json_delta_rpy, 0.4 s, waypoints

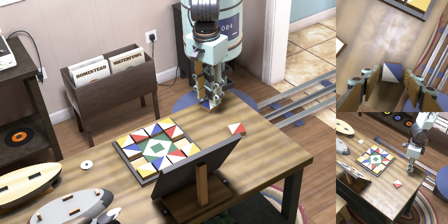R 534 -378 59, 0 0 -100, -96 -28 0, 60. Camera 1565 -1041 944, -71 34 -61, 49 87 -9

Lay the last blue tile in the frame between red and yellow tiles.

{"arm": {"position": {"x": -0.4, "y": 0.4, "z": -18.8}, "rotation": {"roll": 0.1, "pitch": 0.0, "yaw": 0.0}}}
